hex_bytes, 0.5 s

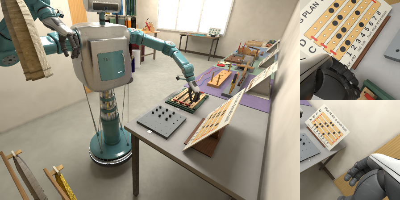R -328 163 638, 0 100 0, 88 0 -47, 33, tips 15 23 124, 24 71 125, 6 70 125. L 324 527 923, 0 100 0, -57 0 82, 6, tips 15 -37 124, 24 -57 126, 6 -57 125. Base. Camera 595, 2 50 86, 100 -4 0

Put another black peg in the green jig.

800800800800800800A8C8008008008008008008008008006F884E89B800800800FFF8008008007F58107FA8018147F1800800800
